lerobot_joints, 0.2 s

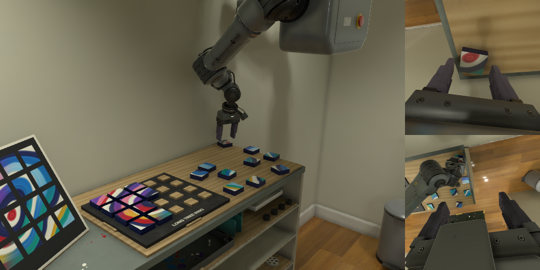R joints 138 33 -116 119 -73 35 172, 407 -157 508, 0 0 -100, 0 -100 0, 94. L joints 49 -1 -82 61 -63 -44 118, 441 -79 56, 16 -6 -98, 31 95 0, 64. Torso joints 737. Base. Camera -545 1195 577, 63 -71 -31, -75 -66 1
{"right_j1.pos": 137.9, "right_j2.pos": 33.1, "right_j3.pos": -116.4, "right_j4.pos": 118.9, "right_j5.pos": -72.6, "right_j6.pos": 35.1, "right_j7.pos": 172.0, "right_grip.pos": 100, "left_j1.pos": 49.0, "left_j2.pos": -1.2, "left_j3.pos": -82.4, "left_j4.pos": 61.3, "left_j5.pos": -62.6, "left_j6.pos": -44.2, "left_j7.pos": 118.4, "left_grip.pos": 68, "t1.pos": 737.0, "forward.pos": 0.0, "left.pos": 0.0, "turn_left.pos": 0.0}

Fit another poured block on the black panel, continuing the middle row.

{"right_j1.pos": 137.9, "right_j2.pos": 33.1, "right_j3.pos": -116.4, "right_j4.pos": 118.9, "right_j5.pos": -72.6, "right_j6.pos": 35.1, "right_j7.pos": 172.0, "right_grip.pos": 100, "left_j1.pos": 48.4, "left_j2.pos": -1.9, "left_j3.pos": -83.8, "left_j4.pos": 58.5, "left_j5.pos": -59.2, "left_j6.pos": -43.1, "left_j7.pos": 115.4, "left_grip.pos": 68, "t1.pos": 737.0, "forward.pos": 0.0, "left.pos": 0.1, "turn_left.pos": 0.0}
